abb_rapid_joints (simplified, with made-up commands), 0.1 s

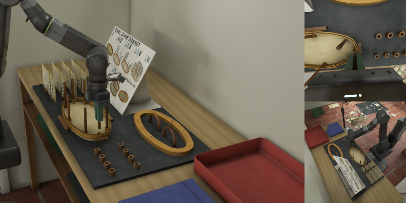R joints 27 29 90 0 60 -25, 438 -266 105, 0 -1 -100, -3 -100 1, 9. Torso joints 372. Base. Camera -58 -1510 824, 45 78 -44, 87 -49 4
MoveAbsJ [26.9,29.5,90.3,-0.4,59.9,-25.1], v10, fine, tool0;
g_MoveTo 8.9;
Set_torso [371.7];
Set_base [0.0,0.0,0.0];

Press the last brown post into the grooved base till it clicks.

MoveAbsJ [26.5,30.3,91.3,-0.1,58.2,-24.8], v100, fine, tool0;
g_MoveTo 0.0;
Set_base [-0.1,0.2,0.0];
